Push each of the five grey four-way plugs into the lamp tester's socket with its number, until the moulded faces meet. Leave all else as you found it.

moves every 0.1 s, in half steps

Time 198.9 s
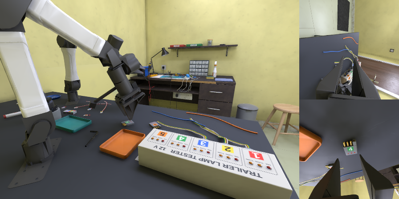C517 R476564387533593514451504587049 L491518440582549470536415461025

hold
hold
R500500500
R500502500
R504516500500502500500
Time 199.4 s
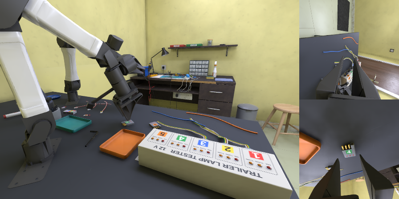C517 R474564387534593515452504588049 L491518440582549470536415461025

R507532501499502503500
R507538501499502503500
R504534498
R504524498
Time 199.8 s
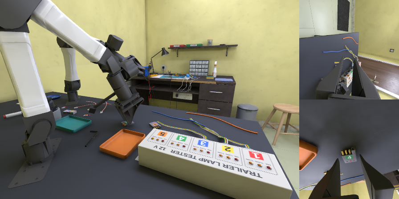C517 R475569387533593514453503588049 L491518440582549470536415461025

R504518498
R502512499
hold
hold
R501508497501502502460
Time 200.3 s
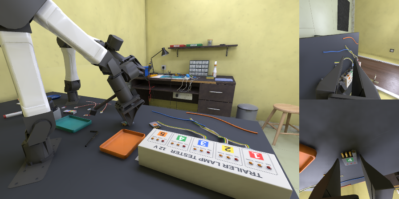C517 R476571387533593514453503588049 L491518440582549470536415461025

R499508498501502502460
R499508498501500502460
hold
R498510501
hold
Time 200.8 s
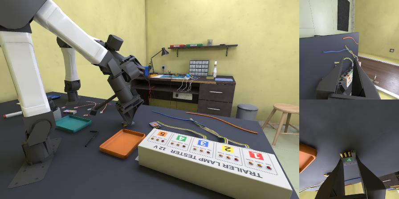C517 R476571387533593514453503588032 L491518440582549470536415461025

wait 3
R506484498499498503500
R520462496497492503500
R554456490496482506500
R587464485496472510500
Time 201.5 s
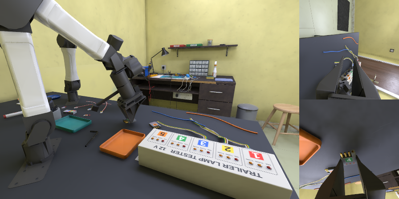C517 R480566386530594514449504586032 L491518440582549470536415461025

R609478471497466512500
R616486461500464511500
R612494452503464507500
R608500448505466507500
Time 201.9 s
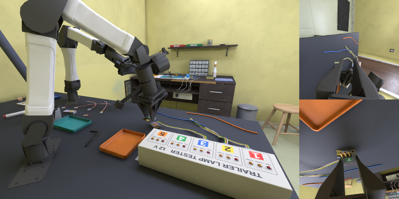C517 R498563381521596518433501574032 L491518440582549470536415461025

R606504438506466504500
R601508431508468503500
R586510431509472501500
R567512437509478501500
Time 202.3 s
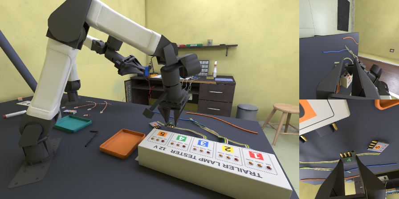C517 R519564368514595526417496556032 L491518440582549470536415461025

R550512444508482499500
R541510452507486497500
R528508460506490498500
R518506466504492498500
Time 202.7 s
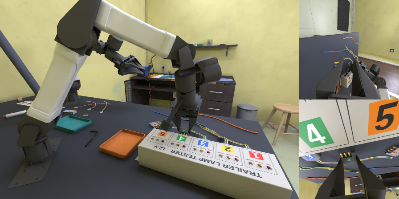C517 R527566359512594532412495548032 L491518440582549470536415461025

R508500473503496497500
R502494480
R499494487501500497500
hold
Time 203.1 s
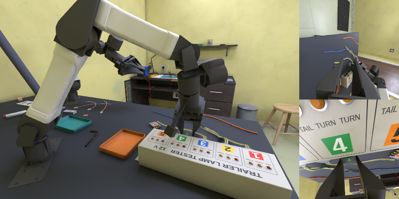C517 R528566354513594532412496546032 L491518440582549470536415461025

hold
R500492500
R499492498
R497494493
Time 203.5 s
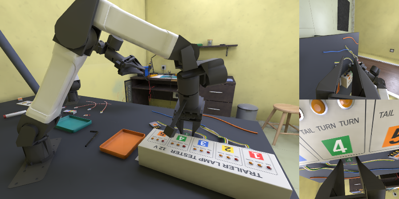C517 R527566354513594532412496546032 L491518440582549470536415461025

R493496488502498499500
R493496488
R496494491
R498494490
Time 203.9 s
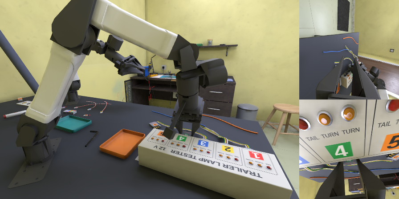C517 R526566353513593534411496545032 L491518440582549470536415461025

R498494490499502498500
hold
hold
R486506487496502506500
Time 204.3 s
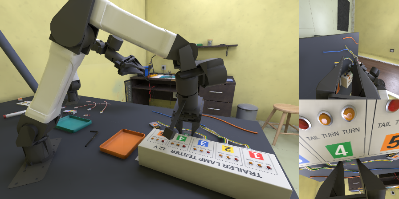C517 R526565353513593534411496545032 L491518440582549470536415461025

R476514484494502511500
R473516483495504513500
R476516484
R477516486495502513500
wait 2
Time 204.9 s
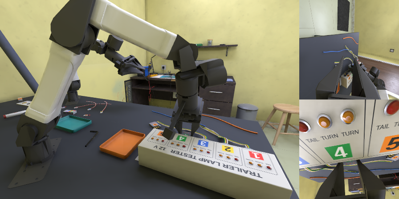C517 R526566353512594533411495545032 L491518440582549470536415461025

R453520455483510522500
R431522425472516531500
R411520397461520541500
R387518368450522552500
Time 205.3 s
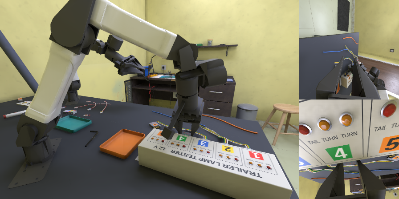C517 R525566351511595530412495548032 L491518440582549470536415461025

R365514340441526560500
R341510315432528570500
R316502287421530579500
R291490263412532590500
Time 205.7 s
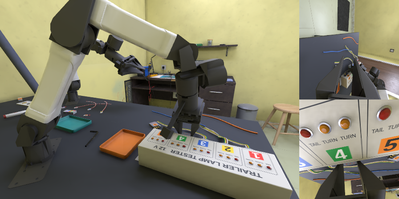C517 R524566350511595529414495550032 L491518440582549470536415461025

R269478237401532599500
R250468217392530609500
R249466216393520611500
R254464222396506609500
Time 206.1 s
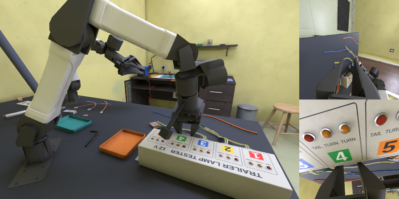C517 R523566348510596528414494550032 L491518440582549470536415461025

R260464226398496608500
R264466226398494607500
R263464225394508608500
R263464223391524607500
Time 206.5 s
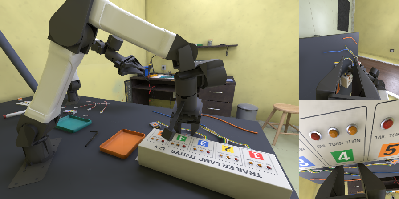C517 R523566348509596528411495545032 L491518440582549470536415461025

R261462224390536605500
R258462222389540606500
R259462224391528607500
R262462225394516608500
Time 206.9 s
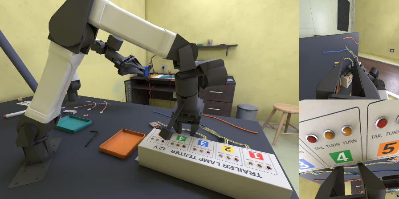C517 R523566348509595528413494549032 L491518440582549470536415461025

R263462225394506608500
R263462225393504606500
R261462224393516606500
R258462222391526607500
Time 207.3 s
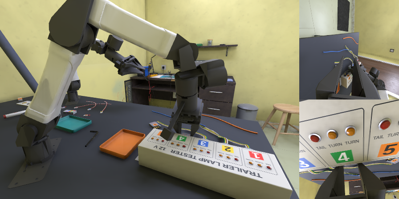C517 R522566348509596528412494547032 L491518440582549470536415461025

R257464221391524607500
R262464227393516606500
R282474247402514596500
R305482270412516585500
R326492296423516574500
R349500323433516563500
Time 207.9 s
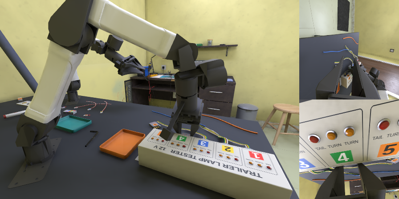C517 R523566349510595529412495547032 L491518440582549470536415461025

R375504349445516554500
R402508377455514543500
R427506405467510534500
R452506433477508523500
R476502464490504513500
R500498496501500502500
R518488527512496493500
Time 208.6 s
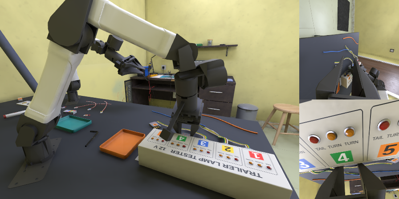C517 R524566350511594531412495547032 L491518440582549470536415461025

R529480548520492485500
R518486532513494490500
R505492507506498498500
R501494502504500498500
hold
R501494508504498498500
hold
R502494504504500498517
hold
R502494506
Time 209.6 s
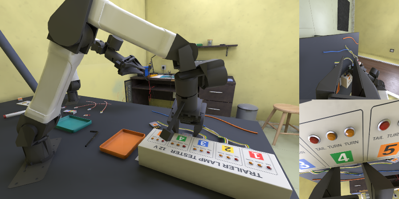C517 R525566350512594532411495546049 L491518440582549470536415461025

hold
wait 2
R500468511502496499500 L479502513490494507500
R497446519499490498500 L460504524482490514500
R489444531495478498500 L443508529475486517500
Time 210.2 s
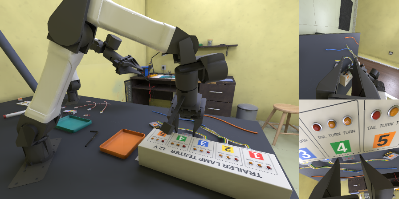C517 R524560352511594531410496543049 L486518443581551470542415469025

R478460544491466499500 L436510527475486517500
R470476552487460501500 L433516526474484520500
R468486553487458499500 L432520524474484520500
R470492552486458497500 L437520525476484519500
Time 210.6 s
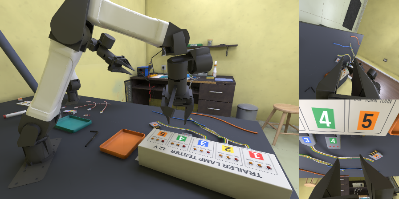C517 R520557360503596527402497522049 L476520447578554469553416486025

R468496548487458499500 L445520523479486518500
R465500545485458500500 L465512515
R464502543486458502500 L481508506
R463506546485458500500 L493504503
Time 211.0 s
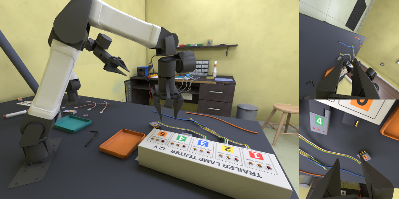C517 R514558369497598518400498495049 L469522449576557468559420497025

R468508546488458498500
R466514543488458498500 L498502501498500501500
R464518539489458500500
R465518535489462500500 L496500502
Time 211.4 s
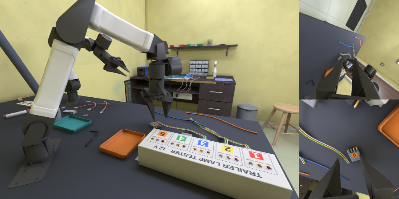C517 R507560377494599509405497468049 L469523450576557468560420497025

R469514529489466500500
R479508518493478499500
hold
hold
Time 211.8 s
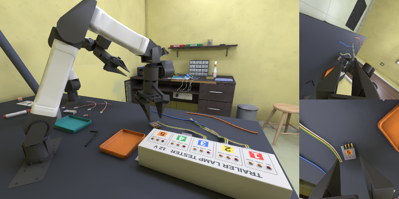C517 R503563381492600503411494454049 L468523450576557468559420497025

hold
R502510499500500500500
R503522497
R503530497499500503500
R502532495
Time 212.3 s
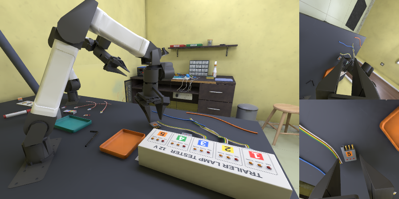C517 R503565381491600504412494454049 L468523450576557468559420497025

R501534493
R498532494
R494526502
R493518509
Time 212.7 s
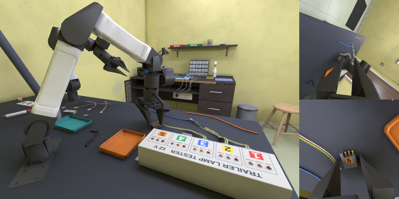C517 R503570380491600503411493454049 L468523450576557468559420497025

hold
R496508506
hold
hold
R496508506501500502460
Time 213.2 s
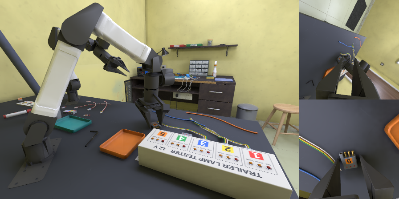C517 R503571381491600503411493455049 L468523450576557468559420497025

R496508506501500502460
R498508505501500502460
hold
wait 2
R493484505501506502500 L509520475509496496500
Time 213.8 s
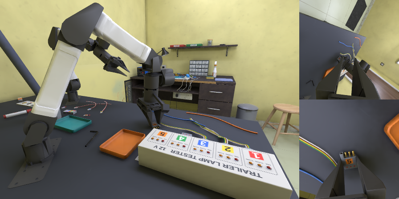C517 R503571381491600503411493455032 L468523450576557468559420497025

R489464505501514502500 L519540448518492490500
R486460508501526502500 L522562423526488485500
R484468513501536502500 L513572414529486481500
R480476519501542502500 L496574408528486475500
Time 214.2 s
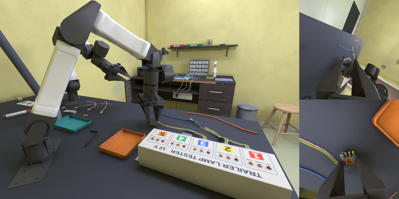C517 R500566382489599503405490469032 L472531438583553482552415490025

R476480521502544504500 L480570411528486473500
R474482522502544504500 L460566421525486472500
R474484522502544504500 L450560432521486474500
R475488524500544504500 L449550452516490476500
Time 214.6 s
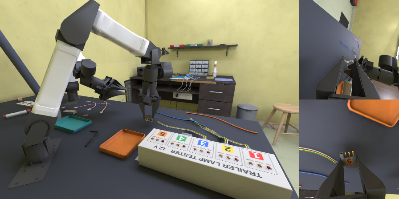C517 R495564385488599507401488497032 L466543422592539497538410481025

R474488526500544504500 L455536465513492479500
R474488526500544504500 L459524476509494485500
R472488527501544506500 L466516482506496489500
R472486527499544507500
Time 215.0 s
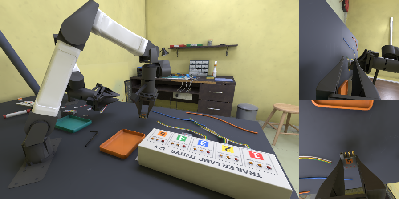C517 R490562389486599510405484525032 L458548417596529504529407477025

R474484531499544507500 L490508496503500497500
R473484533499544507500 L497504499
R470486532499542509500
R470486532499542509500
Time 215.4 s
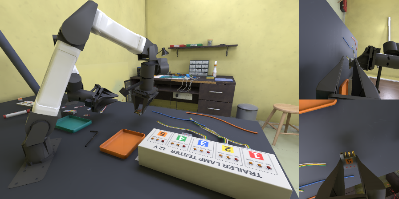C517 R485560395485598513416480551032 L458549417596528504528407477025

R473486533498544510500
R475484534498544510500
R477482534498544510500
R477484532498542510500
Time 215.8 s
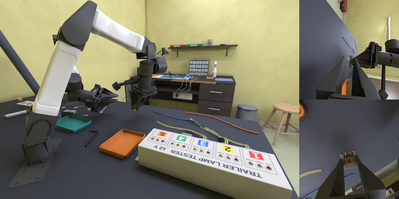C517 R481558400483597515433477571032 L458549416596528504528407477025

R479484533498542510500
R477484534497542512500
R477480534497544512500
R477482534497544512500
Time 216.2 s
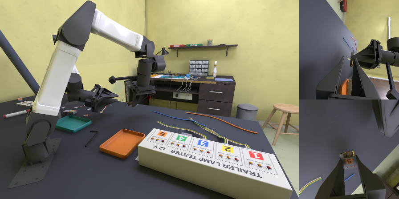C517 R477555406481596518460475588032 L458549416596528504528407477025

R481482532496542510500
R483480531497542512500
R485478532497540512500
R487478531496540510500
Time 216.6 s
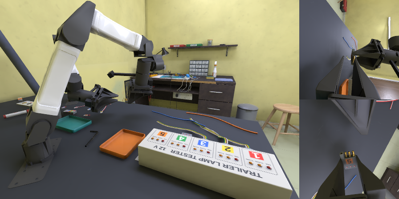C517 R474553411478596520484477596032 L458549416596528504528407477025

R489480531498536510500
R492488521499524507500
hold
R498492505
